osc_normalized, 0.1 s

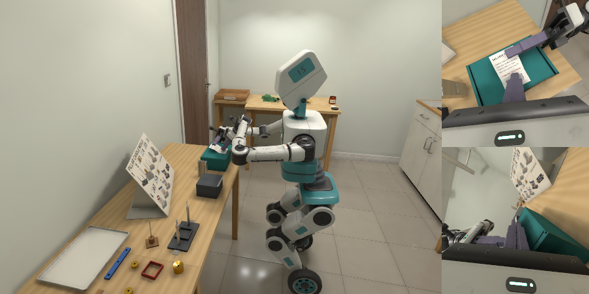R 558 -85 108, 9 100 0, 31 -3 -95, 0. L 492 -61 98, 53 -25 -81, -42 -91 1, 0. Base. Camera 250 1441 810, 15 -89 -42, -99 -16 -1

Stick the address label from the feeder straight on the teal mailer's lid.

[-0.003, 0.001, 0.009, 0.000, 0.000, 0.000, 1.00, 0.000, 0.000, 0.000, 0.000, 0.000, 0.000, 1.00, 0.000, 0.000, 0.000]
